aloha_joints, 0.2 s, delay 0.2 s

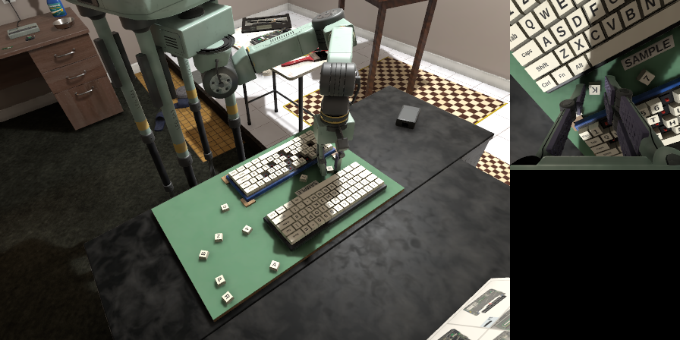R joints -51 104 79 113 73 95 -18, 660 -55 35, 0 0 -100, -71 -71 0, 28. Torso joints 591. Base. Camera 949 -620 635, -51 51 -69, 77 63 -10
[-0.896, 1.815, 1.379, 1.965, 1.266, 1.651, -0.319, 0.23, 0.591, 0.000, 0.000, 0.000]

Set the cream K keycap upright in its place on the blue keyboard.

[-0.897, 1.815, 1.379, 1.966, 1.268, 1.649, -0.319, 0.10, 0.591, 0.000, 0.000, 0.000]
